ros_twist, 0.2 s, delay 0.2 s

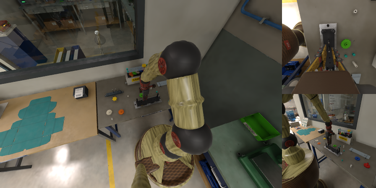R 470 -1 106, 0 -1 -100, 100 -3 0, 20. Base. Camera 43 170 891, 51 -17 -84, -31 -95 0

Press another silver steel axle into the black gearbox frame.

twist: {linear: {x: 0.104, y: 0.143, z: 0.115}, angular: {x: 0.00, y: 0.00, z: 0.00}}
gripper: {position: 0.020}
cmd_vel: {linear: {x: 0.000, y: 0.000}, angular: {z: 0.00}}
